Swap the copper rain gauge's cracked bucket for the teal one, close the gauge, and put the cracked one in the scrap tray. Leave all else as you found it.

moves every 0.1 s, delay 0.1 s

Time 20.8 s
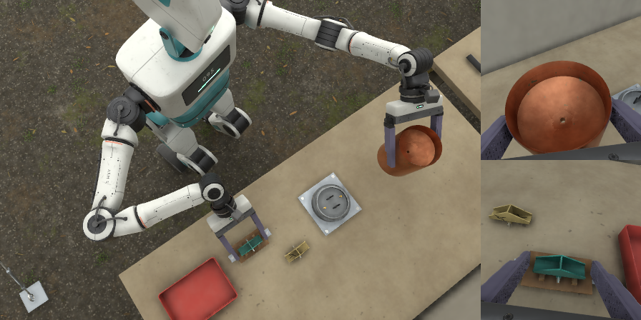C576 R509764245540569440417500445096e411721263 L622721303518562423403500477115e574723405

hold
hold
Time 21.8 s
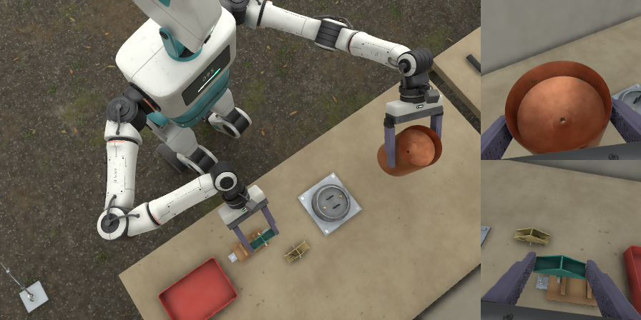C576 R521749251540569439417500445080e423715262 L622721303518562423403500477115e574723404

R545495523496500497500
R546499524496500497500
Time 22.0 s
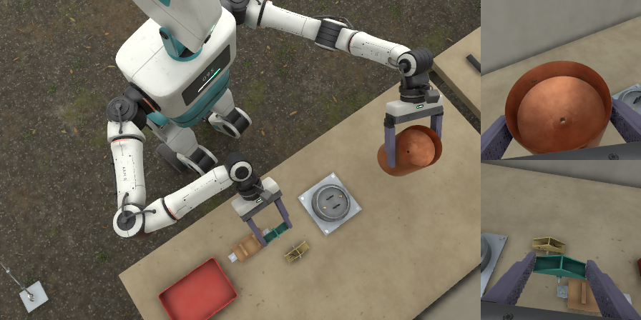C576 R531747255541566438417500445080e434712263 L622721303518562423403500477115e574723405

R546499524496499497500
R546499523496499497500
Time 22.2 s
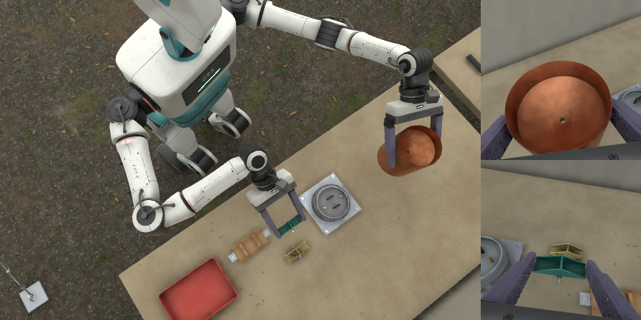C576 R541746261542564436416500445080e445712266 L622721303518562423403500477115e574723405

R546499523496500497500
R546498524496500496500
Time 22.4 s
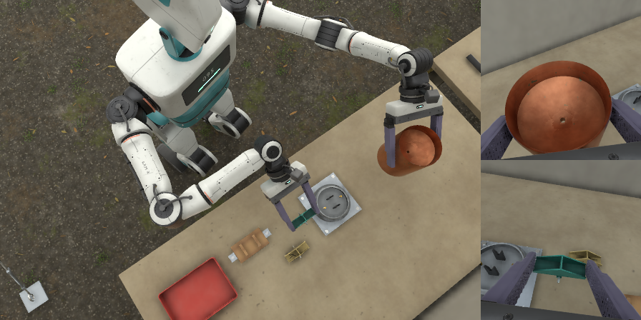C576 R552746265543561434416499445080e456712270 L622721303518562423403500477115e574723405

R545499523496499496500
R541500521497499497500
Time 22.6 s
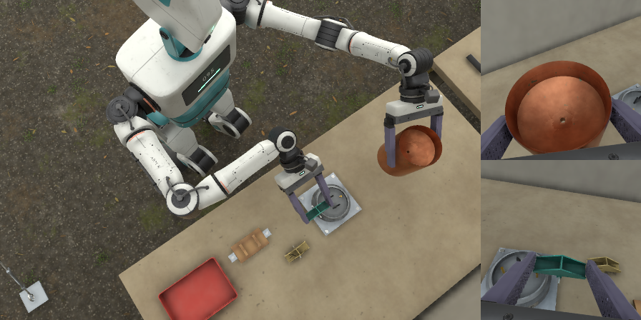C576 R562746271544558432416500445080e466712276 L622721303518562423403500477115e574723405

R535501518497499498500
R523506511498499498500
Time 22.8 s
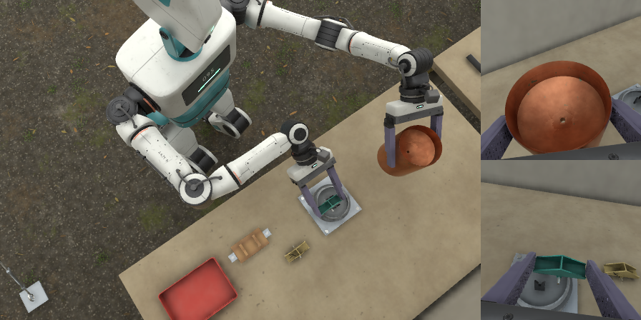C576 R571746275545556430416500445080e474713283 L622721303518562423403500477115e574723405

R511510505
R503508501
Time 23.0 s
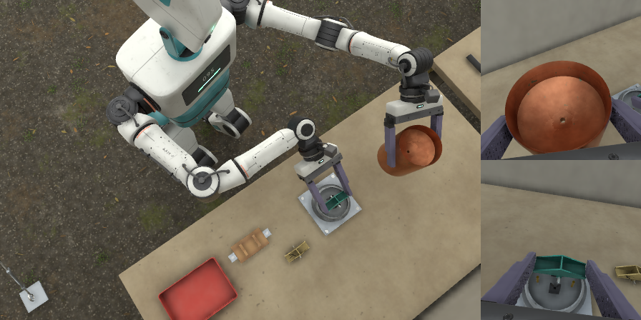C576 R575748277546554430417500445080e478714287 L622721303518562423403500477115e574723405

hold
hold
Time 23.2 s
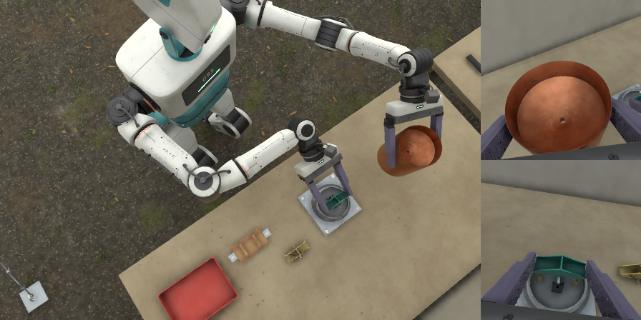C576 R576749277547554430417500445080e479715288 L622721303518562423403500477115e574723405

hold
R499502500
R499504500
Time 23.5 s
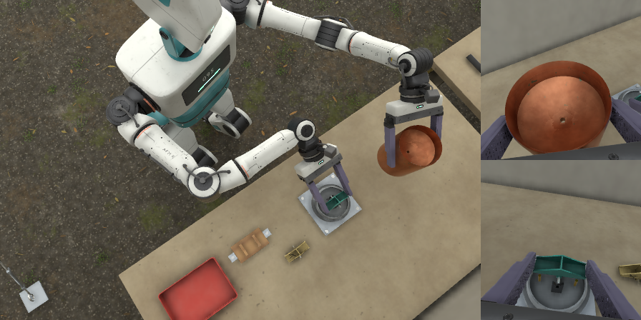C576 R576749277547554430417500444080e478715287 L622721303518562423403500477115e574723405

R500505500
R500505500
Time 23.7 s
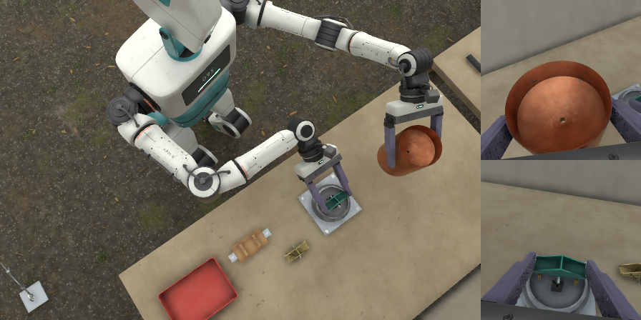C576 R575750277547554430417500444080e478715287 L622721303518562423403500477115e574723405

R499503501
R498501502
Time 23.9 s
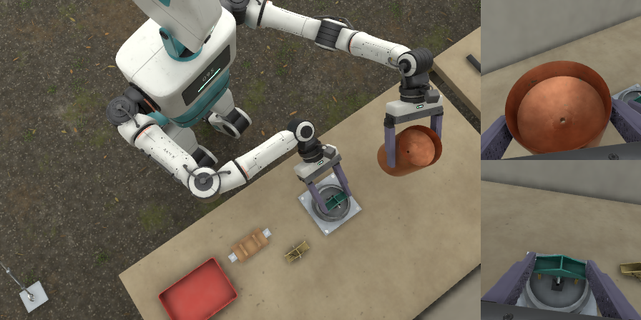C576 R576751277547554430417500444080e478716287 L622721303518562423403500477115e574723405

R498501502501500501500
R498502502503500503500
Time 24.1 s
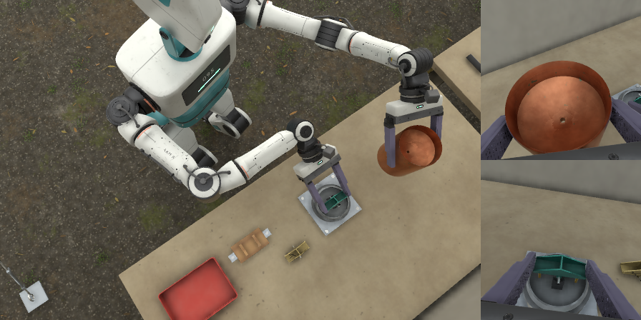C576 R575752277547554430417500444080e478716287 L622721303518562423403500477115e574723405

R499504501507500505500
R500506501510500507500
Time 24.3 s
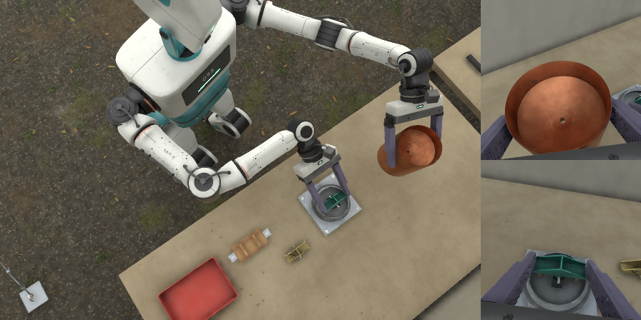C576 R575752277546556431417500444080e478716287 L622721303518562423403500477115e574723405

R500506500509500506500
R500505500506500504500
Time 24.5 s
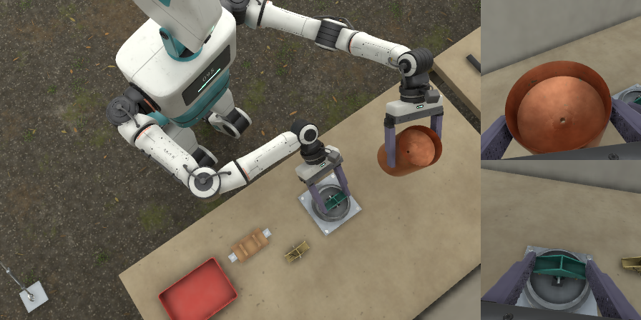C576 R575753277543564436417500445080e479715288 L622721303518562423403500477115e574723405

R500503500503500502500
R500500500501500501500
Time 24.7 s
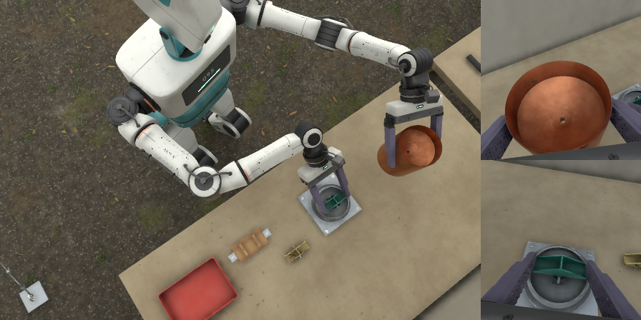C576 R575754277541568439417500445080e479715288 L622721303518562423403500477115e574723405

hold
hold
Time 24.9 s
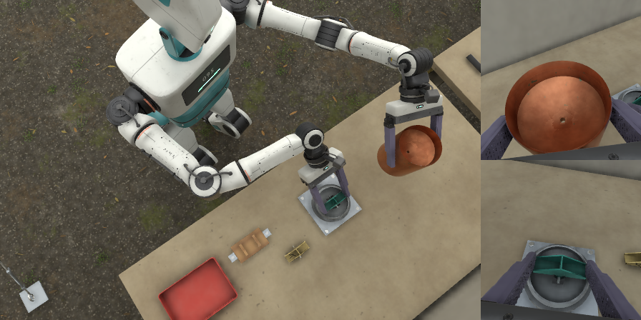C576 R575755277540569440417500445080e480715288 L622721303518562423403500477115e574723405

R500500500500500500516
hold
hold
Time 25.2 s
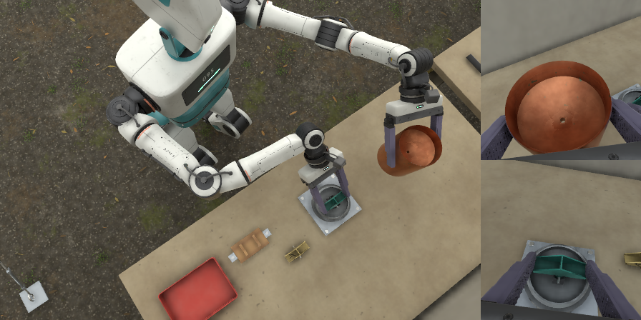C576 R575755277540569440417500445080e480715288 L622721303518562423403500477115e574723405

hold
hold
